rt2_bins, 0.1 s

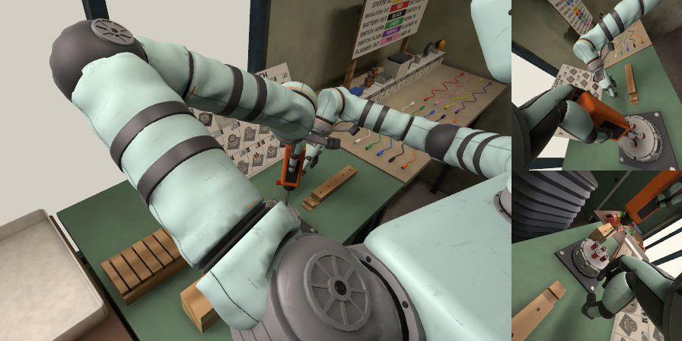R 502 -133 116, 0 0 -100, -39 92 0, 15, tips 14 20 91, 14 59 92, 5 36 62. L 405 -4 268, 0 -2 -100, -79 61 -1, 36, tips 13 -14 104, 20 -63 105, 5 -62 105. Base. Camera -42 341 709, 66 -37 -65, -45 -89 6

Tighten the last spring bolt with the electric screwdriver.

0 128 128 128 128 128 128 206 128 128 128 128 128 128 128 128 128 128 128 128 128 128 128 187 128 128 128 128 128 128 128 128 128 128 128 128
